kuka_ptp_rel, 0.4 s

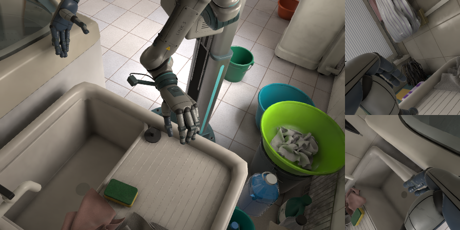R joints 141 14 38 103 16 -17 57, 533 120 1012, -17 92 -35, 77 -10 -63, 93, tips 15 -10 122, 21 103 119, 4 105 123, -13 105 119, -28 101 98. L joints 164 21 -19 136 44 91 -41, 353 514 952, 11 57 -81, 18 -81 -55, 50, tips 15 -15 122, 21 -80 123, 4 -80 123, -12 -80 120, -28 -82 106. Torso joints 740. Camera 603 864 1566, -34 -53 -78, -90 42 11

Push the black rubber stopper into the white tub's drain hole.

R: PTP_REL {A1 0.11, A2 -0.05, A3 -0.02, A4 -0.08, A5 0.07, A6 -0.16, A7 0.13}
L: PTP_REL {A1 -2.13, A2 19.38, A3 13.10, A4 -2.93, A5 -8.67, A6 18.46, A7 -27.17}
L: GRIP(50.3)
SET_torso({t1 -1.0})
